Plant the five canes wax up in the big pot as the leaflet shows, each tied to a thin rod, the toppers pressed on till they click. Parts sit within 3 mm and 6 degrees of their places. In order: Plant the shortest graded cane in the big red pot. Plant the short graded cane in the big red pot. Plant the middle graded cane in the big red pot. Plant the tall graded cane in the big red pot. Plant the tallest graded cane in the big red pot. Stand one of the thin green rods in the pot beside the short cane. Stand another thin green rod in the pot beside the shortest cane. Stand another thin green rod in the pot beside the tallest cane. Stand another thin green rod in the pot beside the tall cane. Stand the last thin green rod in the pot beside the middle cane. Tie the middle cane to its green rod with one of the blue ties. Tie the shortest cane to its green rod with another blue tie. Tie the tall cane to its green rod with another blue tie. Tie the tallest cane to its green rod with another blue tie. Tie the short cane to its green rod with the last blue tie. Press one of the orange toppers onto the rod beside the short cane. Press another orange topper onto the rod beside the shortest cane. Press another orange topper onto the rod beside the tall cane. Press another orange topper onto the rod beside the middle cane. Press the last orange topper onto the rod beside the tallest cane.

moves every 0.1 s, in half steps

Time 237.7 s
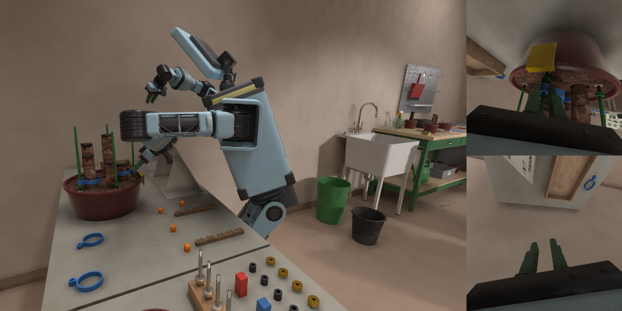C515 R376529636448576538440499420024e457510668 L390600527429571499500499400017e421537454

hold
L501504502499500498517
hold
hold
hold
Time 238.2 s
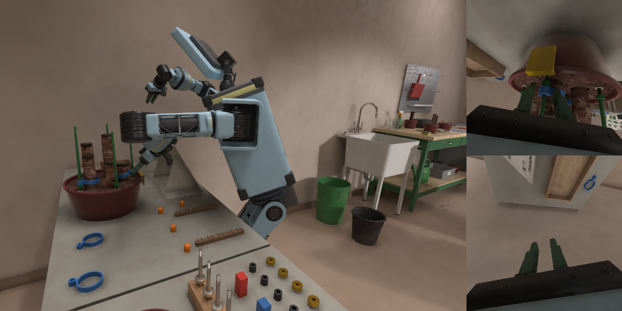C515 R376529636448576538440499420024e457510668 L390601527430571499500499400034e421538454

hold
hold
R500500500500500500508 L516484499
R500500500500500500514 L533468498
L542444486500496500500e503466491
L539426473500492500500e506452481
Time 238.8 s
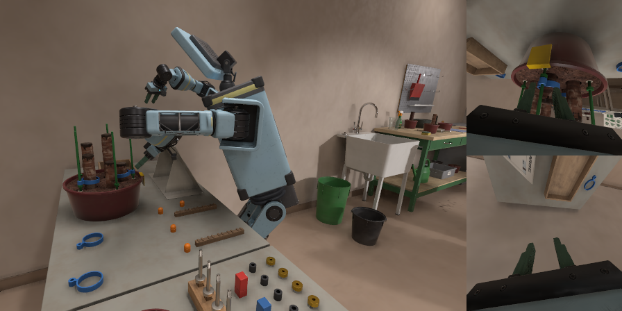C515 R376528636448576538440499420038e457510668 L396592525430571498502499400034e422534453

L526414456499488498500e514446466
L511412442499486498500e523450453
L502408436501484497500e530446444
L502410434501484496500e535448445
L502408436499484498500e536450450
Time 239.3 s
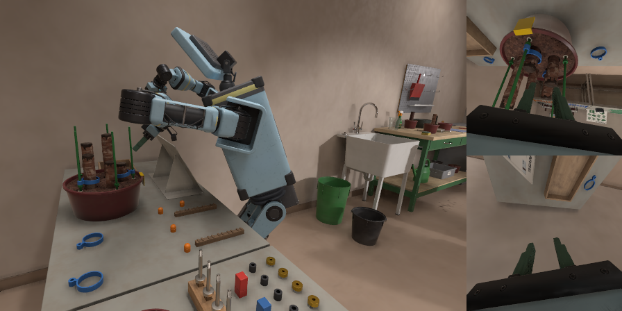C515 R376529636448576538440499420038e457510668 L399568509432573489515499401034e428520440

L502412436499484498500e540452449
L502410434501484497500
L499412433501484497500
L494416430499482498500
L487422427499482498500e550464459
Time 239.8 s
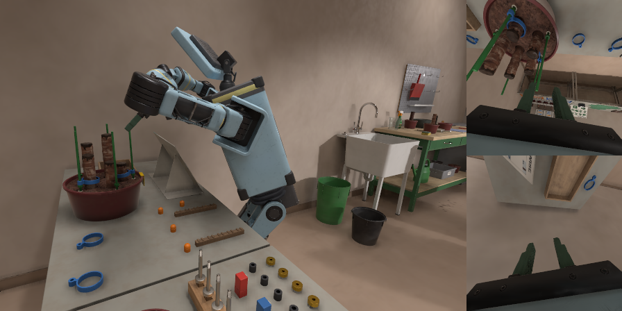C515 R376529636448576538440499420038e457510668 L398545492436574480529499404034e439510427

L478430419501482497500e557464456
L470438413501482497500e552478460
L461454412501482497500
L451464408499482498500
L443474409499482498500
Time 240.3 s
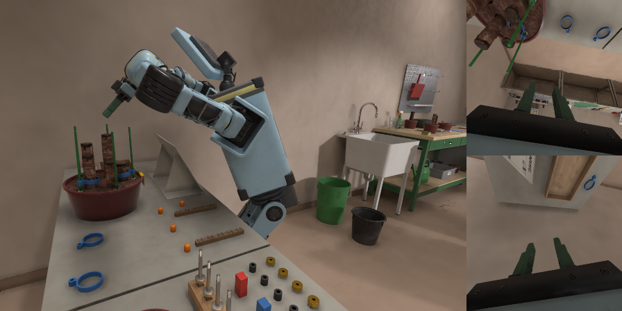C515 R376528636448576538440499420038e457510668 L388531468442576470544499410034e451506417

L440486412501482497500
L442494418502484499500
L447498427500488500500e508506491
L459500446498492501500
L474500466500494500500
